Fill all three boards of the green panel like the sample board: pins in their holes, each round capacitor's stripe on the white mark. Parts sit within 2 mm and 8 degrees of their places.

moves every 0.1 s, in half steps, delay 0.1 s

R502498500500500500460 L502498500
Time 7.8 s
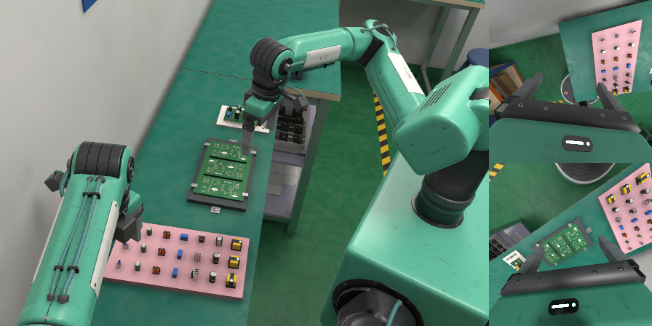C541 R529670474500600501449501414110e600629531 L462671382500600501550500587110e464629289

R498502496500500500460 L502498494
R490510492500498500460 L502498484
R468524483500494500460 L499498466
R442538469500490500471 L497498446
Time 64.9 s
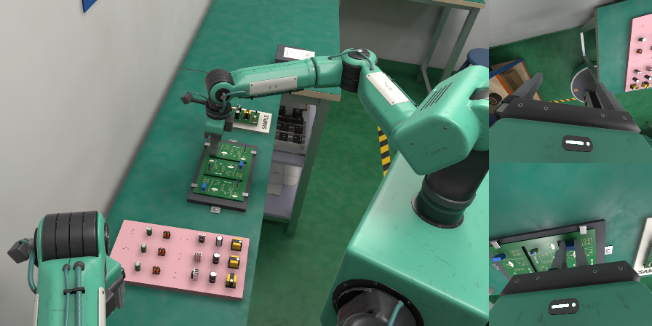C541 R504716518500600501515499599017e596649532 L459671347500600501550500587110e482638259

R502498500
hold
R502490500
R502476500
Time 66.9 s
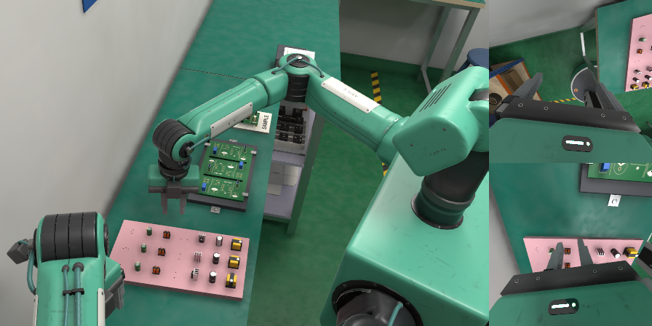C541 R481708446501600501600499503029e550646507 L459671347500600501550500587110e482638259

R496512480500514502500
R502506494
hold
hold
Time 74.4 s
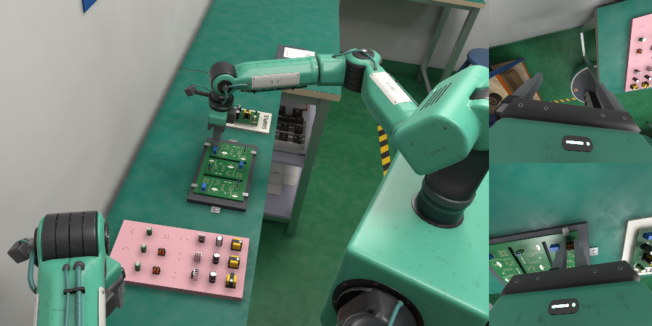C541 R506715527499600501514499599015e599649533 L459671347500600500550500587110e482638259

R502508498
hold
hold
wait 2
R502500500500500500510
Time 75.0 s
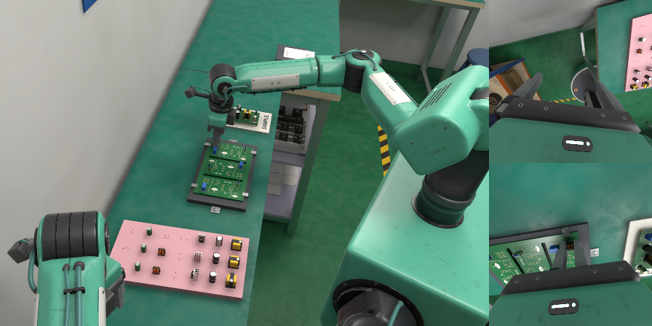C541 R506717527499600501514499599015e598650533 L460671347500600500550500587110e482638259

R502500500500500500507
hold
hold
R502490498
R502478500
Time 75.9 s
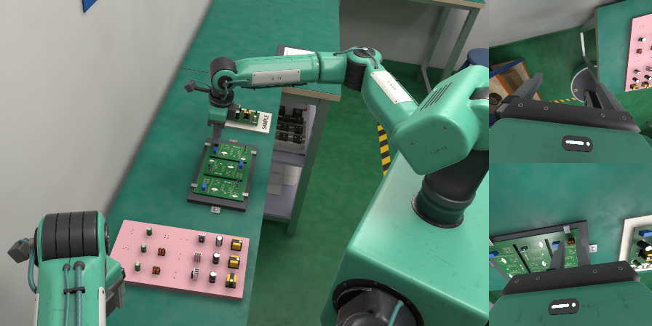C541 R506711526499600501515499599022e599648533 L460671348500600500550500587110e482638259

R479494418500534500507e464490491
R472498394500544500500
R468496382500552500500
R466500375498554500500
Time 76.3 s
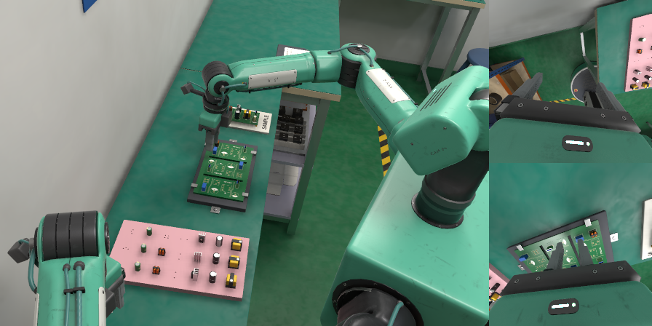C541 R501708511500600502537499593029e592646531 L459671348500600500550500587110e482638259

R468500374498554500500
R468498374498556500500
R468496376500556500500
R466498375500556500500e413498453
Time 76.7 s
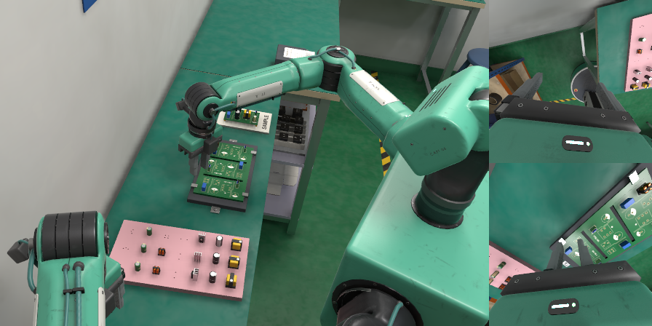C541 R494708484500600501571499571029e576646525 L459671347500600500550500587110e482638259

R468498374500554500500e411496445
R468498376498554500500e417498443
R468498378498556502500
R468498378500556502500
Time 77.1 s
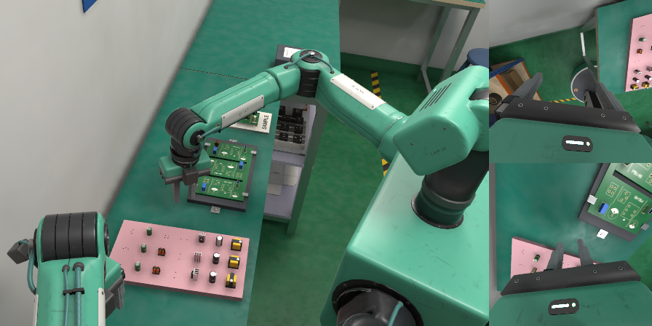C541 R486708457500600501593499537029e558646514 L459671347500600500550500587110e482638259

R470500384500552500500
R472502396500546500500
R481506422500534500500
R491512456498520500500
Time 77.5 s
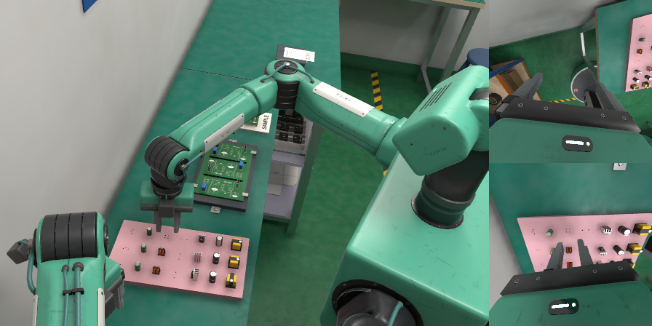C541 R479708432500600502600500499029e542646499 L459671347500600501550500587110e482638259

R498512482498510502500
R502506496
hold
R502498500500500500500
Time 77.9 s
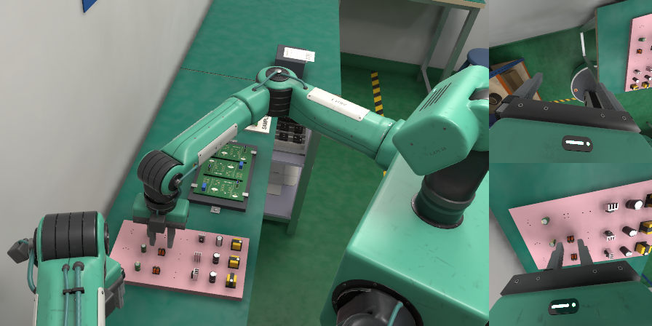C541 R477711426500600501599500489029e538648495 L459671348500600500550500587110e482637259

hold
R502504500
R504514502
R504524502
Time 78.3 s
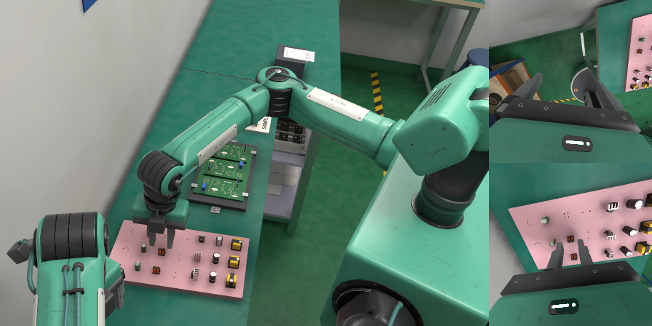C541 R477711426500600501599500489029e538648494 L459671347500600501550500587110e482638259

R502530502
R502526500
R502518500
R502510500
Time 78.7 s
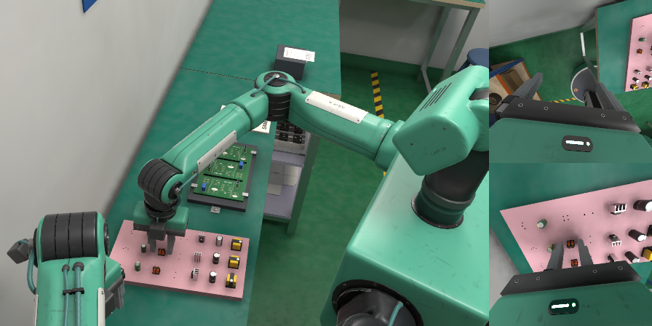C541 R477717426500600501599500489029e538651494 L459671347500600501550500587110e482638259

hold
hold
R502496500500500500471
hold
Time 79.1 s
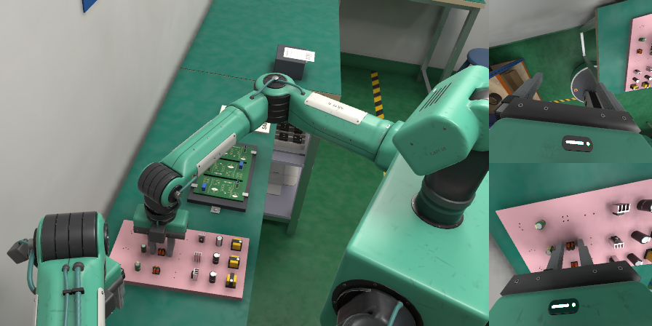C541 R477719426500600501599500489029e538652494 L459671347500600501550500587110e482638259

hold
hold
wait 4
R504498502
hold
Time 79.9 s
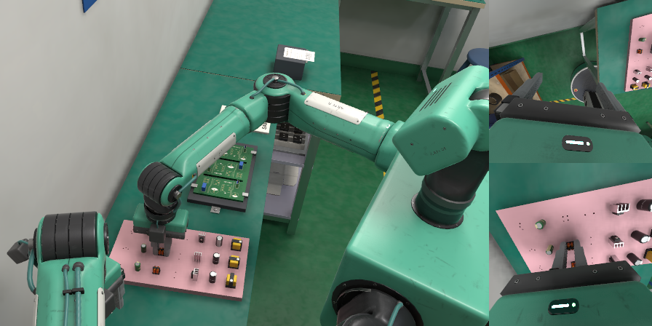C541 R477718426500600502599500489015e538652494 L459671347500600501550500587110e482638259

hold
hold
R502486502
R502468502
R504448502
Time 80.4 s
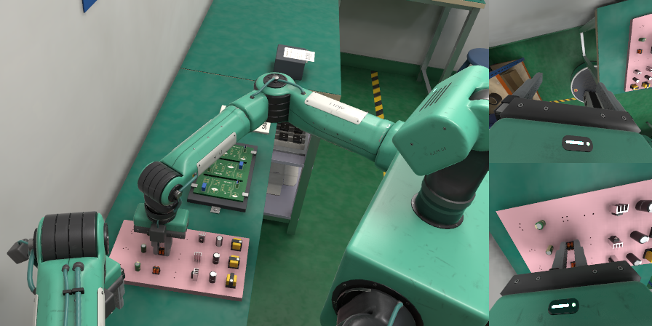C541 R477718426501600502599500489015e538652494 L459671347500600501550500587110e482638259

R506440504500496500500
R516456522500486500500
R531480546500474500500
R549496575500456500500
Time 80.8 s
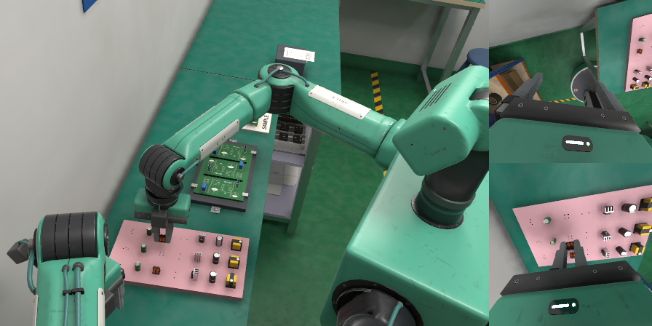C541 R478707428500600502600500494015e540646497 L459671347500600501550500587110e482638259

R564498597500440500500
R572498609500432500500
R574498613500430500500
R574498613500430498500e603494570
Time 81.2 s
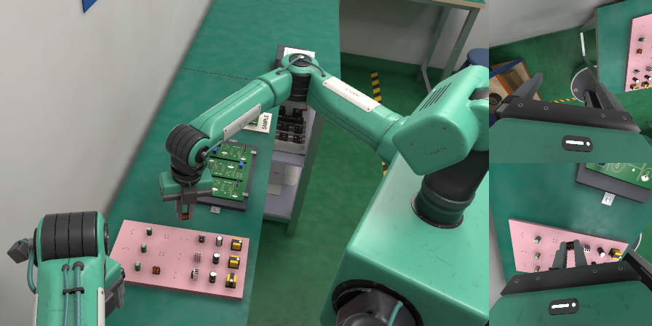C541 R490707447499600501594500533015e556646512 L459671348500600501550500586110e482638259

R574500613500428498500e607494562
R574498611500428500500e611498554
R574498611500430500500e617500548
R572498609502432500500e617500540
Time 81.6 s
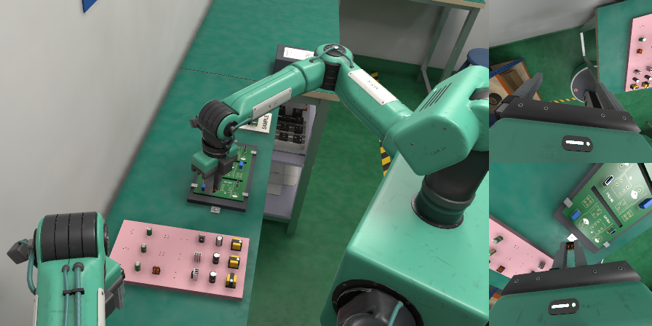C541 R506707471500600501564500576015e580645527 L459671347500600501550500587110e482638259

R568500603502434500500
R555500583502446500500
R539504559500462500500
R520514530500480500500
